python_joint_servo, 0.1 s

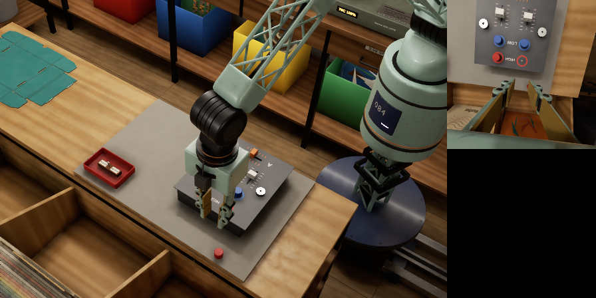R joints -11 47 84 -1 50 -14, 900 171 133, -1 -1 -100, -43 90 -1, 40. Torso joints 166. Base. Camera 1253 761 1154, -35 -56 -75, -87 49 4
arm.servo_j([-0.198, 0.817, 1.468, -0.013, 0.865, -0.239])
arm.gripper.move(0.040)
torso.move(0.166)
base.move(0.000, 0.000, 0.000)

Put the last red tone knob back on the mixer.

arm.servo_j([-0.233, 0.863, 1.434, -0.002, 0.845, -0.212])
